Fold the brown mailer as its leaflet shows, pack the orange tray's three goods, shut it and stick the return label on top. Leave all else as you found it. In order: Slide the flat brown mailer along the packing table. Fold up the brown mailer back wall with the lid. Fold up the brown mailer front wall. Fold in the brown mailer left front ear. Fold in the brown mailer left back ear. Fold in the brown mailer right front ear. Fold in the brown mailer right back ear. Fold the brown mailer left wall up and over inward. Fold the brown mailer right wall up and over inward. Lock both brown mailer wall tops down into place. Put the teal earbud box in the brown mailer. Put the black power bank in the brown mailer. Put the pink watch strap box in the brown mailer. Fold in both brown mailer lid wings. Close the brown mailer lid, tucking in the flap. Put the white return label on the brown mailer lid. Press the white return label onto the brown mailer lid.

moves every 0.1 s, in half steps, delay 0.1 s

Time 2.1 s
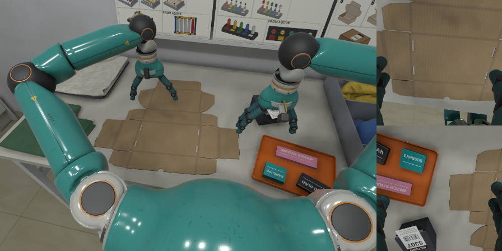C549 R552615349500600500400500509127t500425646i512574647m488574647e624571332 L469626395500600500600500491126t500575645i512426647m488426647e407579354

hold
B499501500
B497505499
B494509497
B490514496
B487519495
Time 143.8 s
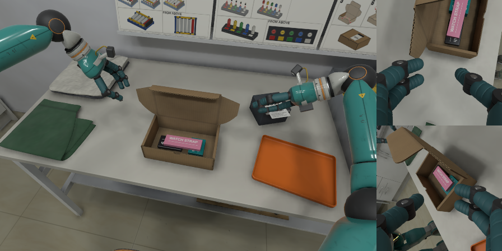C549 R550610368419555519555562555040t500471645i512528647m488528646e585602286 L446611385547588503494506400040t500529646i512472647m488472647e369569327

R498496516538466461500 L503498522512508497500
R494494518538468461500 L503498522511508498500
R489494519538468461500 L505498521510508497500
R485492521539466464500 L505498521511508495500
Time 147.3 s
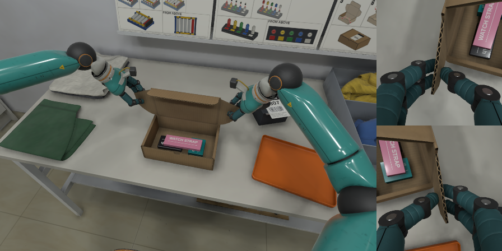C549 R532625375466584543549477584001t500491646i512508647m488510648e583603289 L457627391548584525509524403000t500508646i512493647m488491647e372574330

R480510470509554519500t500518491i500485494m500485493 L505510466498446479500m500518491e472482477
R476512472509552521500t500521488i500483492m500480490 L508514466497448478500m500519491e479494485
R475512477508550523500t500519489 L512516469499448477500t500482490e486512495
R475512484505550524500t500518490 L515514476497450478500e496522505
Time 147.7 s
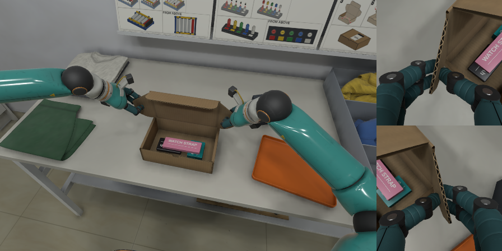C549 R529626368477577560581481556000t500494645i512507647m488510647e589607281 L458629384546577544550519415000t500506644i512493646m488491646e365570325

R474508491501550523500i500482491 L517512483489450477500e511518513
R476506499496548526500m500482492 L520508493484452478500e520510517
R478504503492544531500 L520508497481454476500e523510517
R479504505494542532500 L520506497481454471500
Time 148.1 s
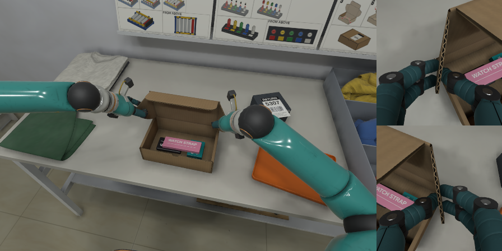C549 R524627366487574566598498522000t500494645i512507647m488509646e587611282 L461630380540574554579502438000t500507645i512493646m488492646e366573326

R479502505495544534500 L518504496482454470500
R476500505498548536500 L521504495484452468500
R475502507501552536500 L522504497488450466500
R479502505504542532500 L518504499490458470500
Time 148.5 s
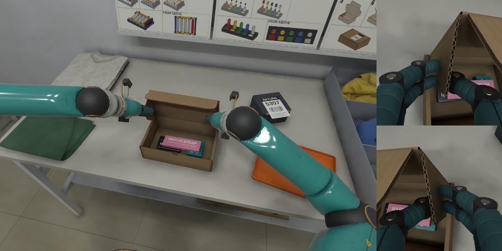C549 R520627367491573568596524487000t500493646i512506647m488509646e582616286 L465630379537572558593476471000t500508645i512494645m488492646e370576329

R485502504506528526500t500520488i500484492 L512504501493470475500t500480489i500511495m500517492
R491506499511512518500 L505510496501486478500
R494512491516500512500 L499516492509500484500
R498518486518494506500i500486494m500483493 L494520488514506488500
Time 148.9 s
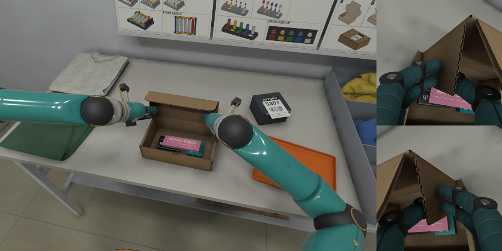C549 R518628367491567574587541473000t500492646i512505646m488509646e578622287 L467631377539567563590459487000t500509646i512495645m488492646e371580331

R497520483518492503500 L494524488515506489500
R497522483514488501500 L494526488515508493500
R498524486514486498500 L493528490512512497500
R498526489514486495500 L493530492513514499500e477518488
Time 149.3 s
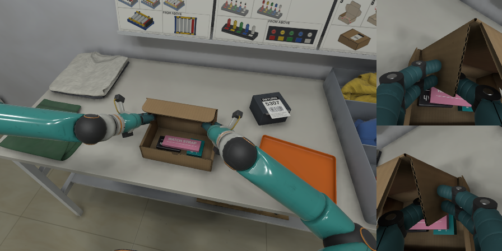C549 R517631363486557581588544485000t500491646i512505646m488509646e583628278 L466634374547556568587456476000t500509646i512495645m488492646e366586329

R498526489510484493500 L493530492513516502500t500478488i500510496
R499522494506486495500 L495524496509512501500
hold
hold
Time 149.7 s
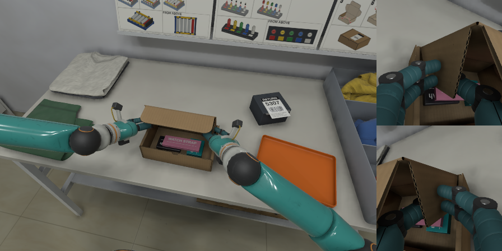C549 R518635361482550585591540496000t500491646i512505646m488509646e586630271 L465637372553550569584459465000t500509646i512494645m488491646e362589326

L501510506
Lt500481489i500508497m500515493
Lt500492496i500504499m500506497
Rt500523487i500487495 Lt500501500i500499500m500499500
Lt500502500i500498500m500498500
Lt500503500i500497500m500497500
Lt500503499i500496500m500496500
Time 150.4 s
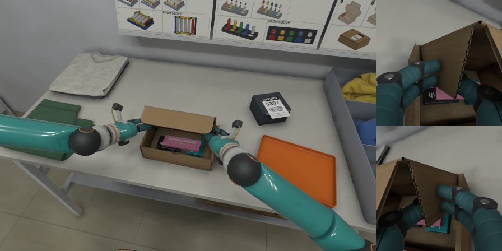C549 R517635361482550585591540496000t500491646i512505646m488509646e587630271 L465638372553550568584459465003t500511646i512493645m488490646e362589326

Lt500508499i500490501m500491500
Lt500507500i500488502m500490501
Li500493501m500492500
Li500498501m500495500
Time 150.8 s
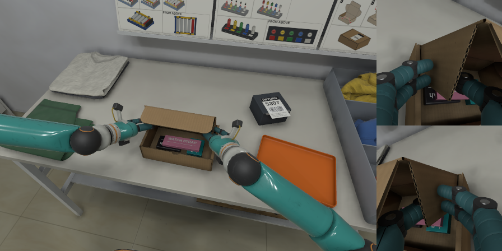C549 R517635361482550584591540496000t500491646i512505646m488509646e587630271 L465638372553551568584459465020t500518645i512483646m488480646e362589326

hold
hold
Lm500501501
Lm500502501
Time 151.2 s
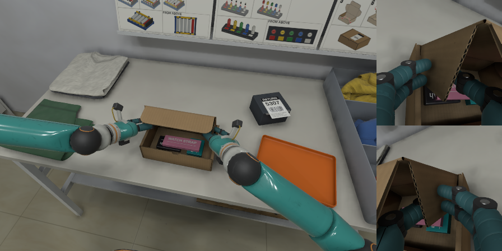C549 R517635361482550584591540496000t500491646i512505646m488509646e587630271 L465638372553551568584459465023t500519646i512482647m488476647e362589326

Rt500523486i500488495m500483492 Lt500502500i500497500m500501500
L498496493
L495488484503502500500t500503500i500497500m500500499
L491478471506506499500t500504500i500497500m500498500
L487470461508508499500t500503500
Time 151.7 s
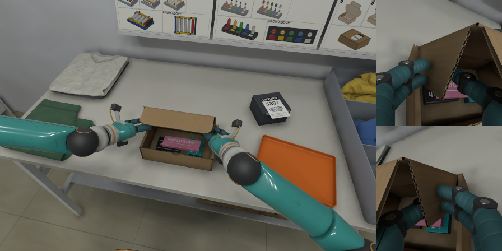C549 R517635361481550584591540496000t500491646i512505646m488509646e586630271 L464636370554550568584459463027t500522646i512479647m488476647e361589325

L484466458508510499500t500504500i500495500m500496500
L483468463509512501500t500502500i500497500m500499500
L478472472506520509500t500505500i500494500m500497500
Ri500489496 L471478482501528516500t500502500i500498500m500500499
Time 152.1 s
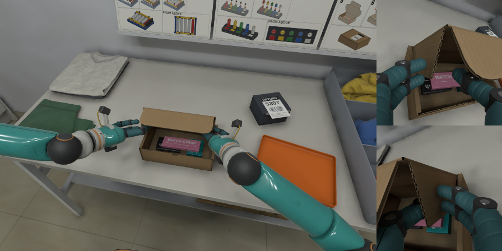C549 R517635361481550584591541496000t500491646i512505646m488509646e586630271 L461629361560546566580463453035t500526646i512475647m488473647e354585319

L468484489499532519500t500506500i500494500m500496500
L470488493499532519500m500496500e474450454
L472488497497530518500e486450462
L474488498496528519500t500504500i500496500m500496500e490462470
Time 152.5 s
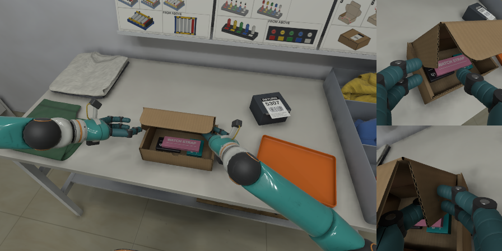C549 R517635361481550584591541496000t500491646i512505646m488509646e587630271 L454626358566555551572473436045t500532646i512469647m488470647e346575309

L477490498497528520500
L480490497499530519500
L481490499497530518500
L483488500497532520500t500503500i500497500m500496500
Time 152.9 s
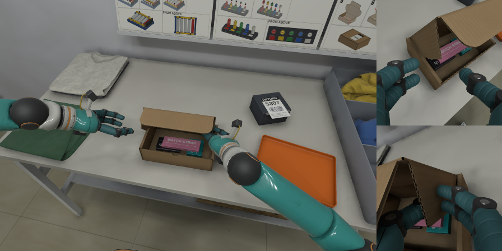C549 R517635361481550584591541496000t500491646i512505646m488509646e586630271 L449623358567565536560482422051t500535646i512467647m488467647e344569304

L487480501498542526500i500497500
Rt500524486i500490496m500482491 L498470503500550530500t500503500i500497500
L527456514505556531500
L556446526509556529500t500502500i500498500m500498500e582468575
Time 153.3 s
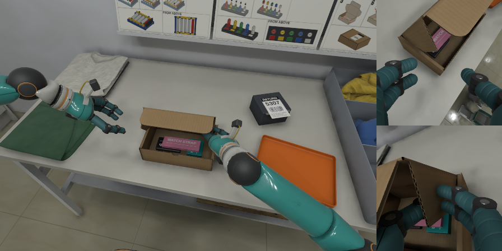C549 R517635361481550584591540496000t500491646i512505646m488509646e586630271 L447618358561578515534492406057t500537646i512464647m488464647e347567306

L581446532509554524500m500499500e606466582
L594456534506550522500t500502500i500498500m500498500e623470580
L597480526499540519500
L595506515488530516500i500498500m500498500
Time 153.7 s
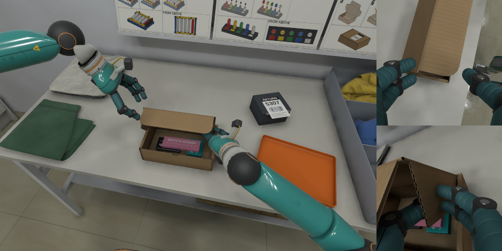C549 R517635361481550584591540496000t500491646i512505646m488509646e586630271 L465608365549587497495499400060t500539646i512462647m488462647e370560324

L599530510476524512500t500501500
Ri500491497 L592538506474520508500
L552526501485510504500
L514508501
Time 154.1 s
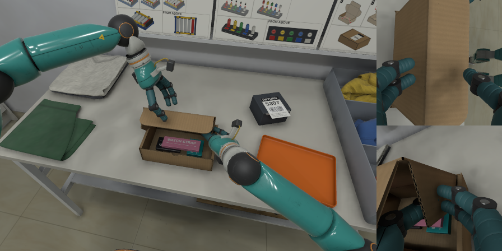C549 R517635361481550584591541496000t500491646i512505646m488509646e586630271 L485614365538589475478482404062t500540646i512461647m488461647e399564336

hold
hold
L500500500
hold
Rt500522487i500492497m500484492
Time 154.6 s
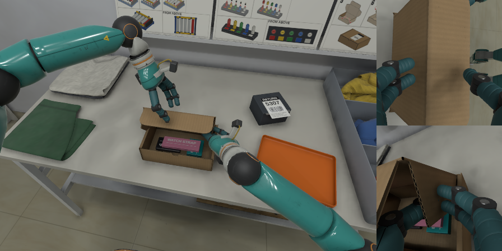C549 R517635361481550584591541496000t500491646i512505646m488509646e586630271 L485614365538589475479482404062t500540646i512461647m488461647e401565336

Rt500510495i500496499m500492497 L497508500
Rt500499500i500501500m500501500 L494520498499498502500
Rt500498500i500502500m500502500 L492524497497496500500
Rt500498500i500503500m500503500 L492520497
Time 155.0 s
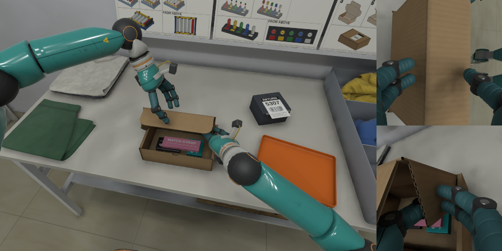C549 R517635361481550584591541496000t500490646i512505646m488509646e587630271 L484616365538589475479482404062t500540646i512461647m488461647e400566336

Rt500497500i500504500m500504500 L494512498
Rt500498500i500504500m500502500
R498494493500496500500t500492499i500513500m500510500 L500504500
R497484480500490500500t500496499i500506500m500506500 Lm500501500
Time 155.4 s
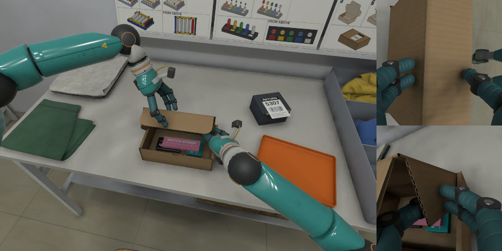C549 R517636361481551584591541496008t500487646i512509646m488514647e587630270 L483618364539589475480481404063t500540646i512461647m488460646e398567337

R497474470499484502500t500493499i500509500m500511499
R496466465499480502500t500497500i500502500m500506499
R508468469493482502500t500491500i500507500m500510499
R524480481482488504500t500491500 Li500501500m500502500
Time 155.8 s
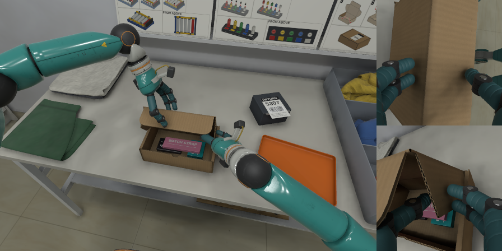C549 R516631355471551581591541506024t500481645i512519646m488525646e591625266 L483618364539588474480481404065t500543646i512461647m488460646e398567337

R552490486468490506500t500491500m500499500 Lt500495500i500504500m500504500
R582494486455492507500m500494501 Lt500494500i500505500m500505500
R591492485455494507500t500498500e525438469 L499510494507500500500t500494499m500506499e489490495
R581492485460498508500t500503500 L497518483517500497500t500494499i500504499m500507499
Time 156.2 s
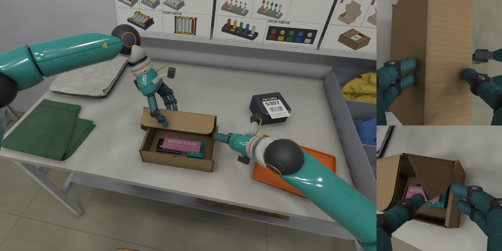C549 R527628351463566566589546504038t500471645i512524646m488528646e599611260 L483618365539589475480481404060t500539646i512464647m488460646e399567337

R563490489464512508500 L496524482522500497500t500495499i500504499m500507500
R544482495468530506500t500503500 L496526485522500497500t500496499i500504499m500507500
R533478499469546505500 L499524492518500499500t500497500i500502500m500504500
R529476501469558505500 L498518499511500498500t500500501i500498501m500501501
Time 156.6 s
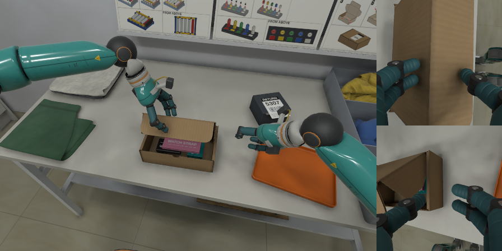C549 R541625348463579550585551483033t500474645i512524646m488524647e600603258 L483623361541590488480496402051t500535645i512468646m488466646e392565335

R528478503472560504500 L500514503508500499500t500502501i500496501m500498501
R526480504478558503500 L499516504507498498500
R528486506483548503500 L500516503506498499500
R529494504490534503500t500501500i500499500m500499500 L501516506506500499500
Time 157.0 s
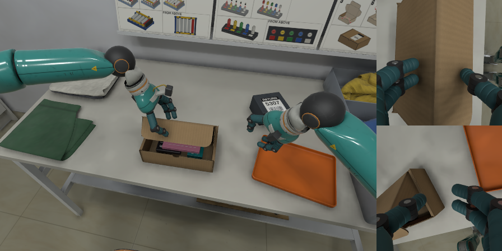C549 R548621348481588544565545439033t500475645i512524646m488524647e599598264 L482626361542590495480504402053t500536645i512466647m488465647e389564334

R532500506496526505500t500503499i500498499m500497499 L502514504506500499500m500501500
R535502510499520504500t500501500i500499500m500499500 L501512506506500499500i500501500
R537502514499518504500t500502500i500499500m500498500 L501512506507500498500t500497500i500502500m500502500
R537504514499516504500t500499501i500501501m500500501 L502514504507500498500t500493499i500505499m500504499
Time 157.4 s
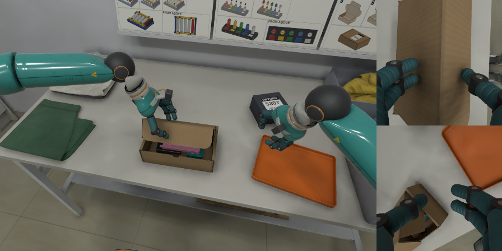C549 R555620349487589543549544424030t500476645i512523646m488522646e599596264 L483628362543590499480508402055t500537646i512465647m488465647e389565334

R537506517500516503500t500500501i500500501m500501500 L500514503508500499500
R538508523502516504500i500499500m500500499 L499514504508498499500t500495499
R538510526504514505500t500501500m500499500 L499518504508498499500i500501500m500503500
R537512527504514505500m500499500 L499520504511500498500t500497500e497496498
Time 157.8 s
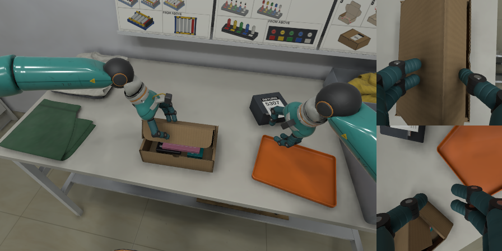C549 R563621353490589545537545419030t500476646i512523647m488522647e599597263 L483631362545589504480514403048t500534645i512470646m488467646e388565334

R538514530504514505500i500499500 L500520503511500498500e497496498
R539516531506512505500 L499518502510498497500e497496498
R528512523505508504500 L500516500507500498500t500495500i500502500m500505500
R512504511 L499510502503500500500
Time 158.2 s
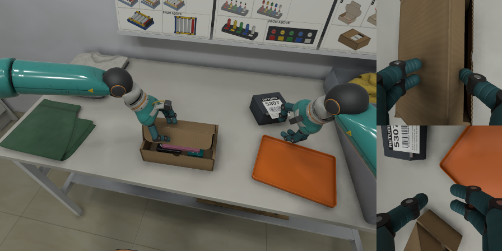C549 R572624360491587549527549417028t500477646i512522647m488522647e599599263 L483634362546588511481522404048t500534645i512470646m488467646e386564333

Li500502500
hold
Lt500495499
hold
R504504505502502501500t500501500i500499500m500499500 L499508504502498501500
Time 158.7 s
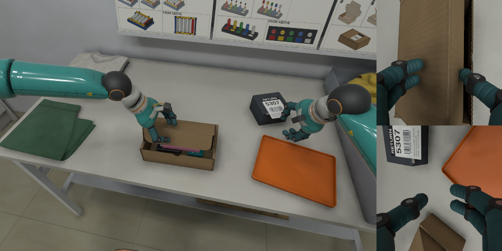C549 R573624361491586550525550417028t500477646i512522647m488522647e599599264 L483634362547587512480524405047t500533645i512472646m488467646e386564333

R520512520505504504500 L499512502506498499500
R535522533509508504500t500501500 L498518499510500497500
R540528540512508507500t500501500 L497520498511500498500
R541530542516508509500t500501500i500499500m500499500 L497518498510500497500
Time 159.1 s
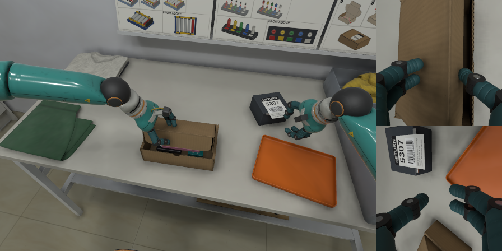C549 R578627366490583554521555419027t500478646i512521647m488521647e599601264 L483636361548586517481530407046t500533645i512472646m488467646e385564332

R541534545519508509500 L497520498510498497500
R538534540517506507500 L497522498510498497500
R526522526512502504500 L498522499507500498500
R512510514 L498520499504500498500
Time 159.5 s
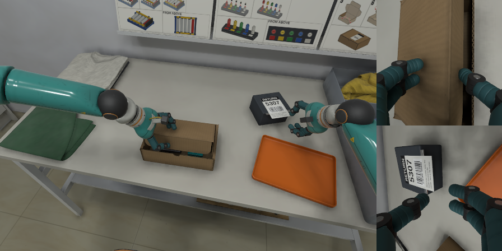C549 R587634375488576564513565426025t500478646i512520646m488520647e598607264 L482639360551583524481538409047t500533645i512472646m488467646e384563332

R504504505503502500500 L498516499503498500500
R499502502 L497514498498498503500
L498510496486498509500t500497499i500498500m500505499e513492502
L498506496475496514500t500501500i500495501m500503500e526490504
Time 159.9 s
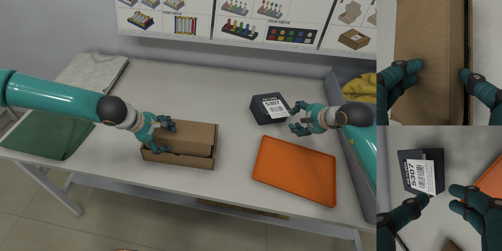C549 R588635376489574566512567427025t500478646i512520646m488520647e597608264 L482641358550583525481539410048t500533645i512472646m488464647e384564332

L498506493470494518500t500502500i500494501m500503500
L499508492467496521500
L500510490466498522500m500505500
L501514488468498524500t500498500i500501500m500502500
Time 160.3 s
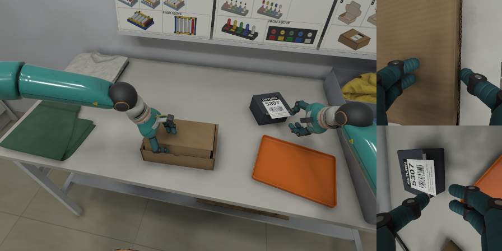C549 R587635376489574566512567427025t500478646i512520646m488520647e598608264 L482642357538592508480517403054t500535645i512467647m488461647e390563333

L501518491471498523500t500494499i500504499m500504499
L503518492473500523500t500491499i500507499m500507499
L502520494480500517500t500501500i500499500m500506500
L501520496487500511500m500505501
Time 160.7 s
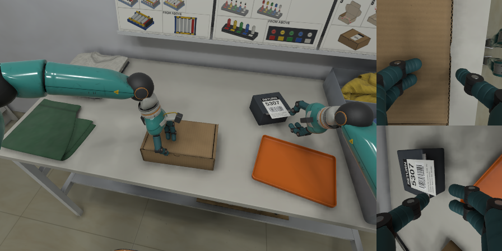C549 R588635376489574566512567427025t500478646i512520646m488520647e598608264 L482645355522597490480495402044t500529645i512471646m488464646e399567337

R500500500 L500516497492500504500
L498512496493500502500m500503501
L498494496m500504501e503494500
L498474496m500501500e501486496
